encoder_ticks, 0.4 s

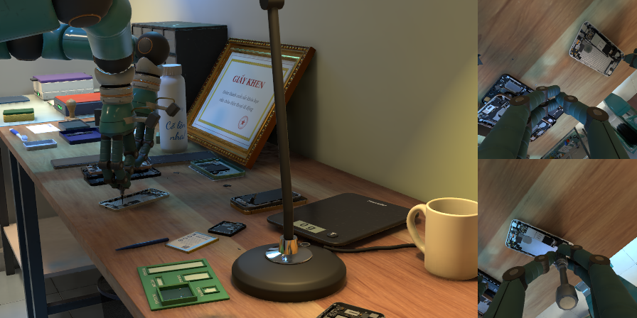R joints 123 52 -101 102 99 -68 -154, 500 -90 55, 1 0 -100, -70 -72 0, 3, tips 0 -9 145, 12 9 146, -12 13 145. L joints 107 35 -73 60 -77 93 -90, 562 49 56, -29 -12 -95, -70 -65 29, 0, tips 0 6 145, 12 -4 146, -12 -3 146. Torso joints 381. Base. Camera 172 -1256 391, 43 87 -25, 90 -45 -2
3446,2643,903,3203,3174,1278,299,3,0,-9,145,12,9,146,-12,13,145,3263,2448,1216,2728,1170,3103,1019,0,0,6,145,12,-4,146,-12,-3,146,381,0,0,2048

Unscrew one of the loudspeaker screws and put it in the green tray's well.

3444,2642,902,3203,3172,1280,299,0,0,11,135,12,-1,142,-12,-8,135,3264,2447,1216,2726,1170,3103,1019,0,0,4,144,12,-2,145,-12,-2,146,381,0,0,2048
